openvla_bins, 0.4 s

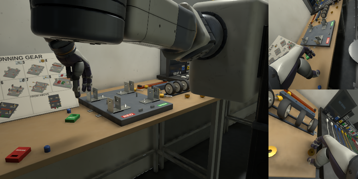R 460 -1 1243, 2 97 26, -40 -23 89, 42, tips 15 18 124, 24 75 125, 6 75 125, -10 40 66, -22 39 60. L -163 2 649, 2 97 26, -13 26 -96, 54, tips 15 -12 124, 24 -82 126, 6 -81 126, -10 -41 66, -21 -39 59. Base. Camera 1164, -2 -97 -25

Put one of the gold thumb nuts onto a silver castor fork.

128 129 129 128 128 128 107 128 130 128 128 126 128 128 126 128 128 128 128 128 128 128 128 128 128 128 128 128 145 128 128 128 128 128 128 128 128 128 128 128 128 128 128 128 128 128 128
